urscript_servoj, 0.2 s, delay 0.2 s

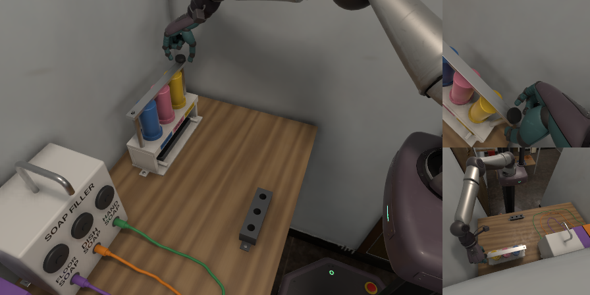R joints 41 74 39 38 -14 46 -42, 750 -279 240, 0 0 -100, 98 22 0, 29, tips 15 17 124, 15 77 125, 7 44 74, -10 40 66, -21 39 60. Torso joints 820. Base. Camera 309 440 735, 27 -63 -73, -92 -39 0
servoj([0.7092, 1.2901, 0.6850, 0.6628, -0.2413, 0.7958, -0.7384])
rq_move(179)
set_thumb([0.015, 0.017, 0.124])
set_index([0.015, 0.077, 0.125])
set_middle([0.007, 0.044, 0.074])
set_ring([-0.010, 0.040, 0.066])
set_little([-0.021, 0.039, 0.060])
set_torso([0.820])
set_base([0.000, 0.000, 0.0000])

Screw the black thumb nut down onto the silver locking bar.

servoj([0.7062, 1.2977, 0.6858, 0.6450, -0.2406, 0.8053, -0.7430])
rq_move(204)
set_thumb([0.015, 0.023, 0.124])
set_index([0.015, 0.069, 0.125])
set_little([-0.021, 0.039, 0.059])
set_base([0.000, 0.000, 0.0001])
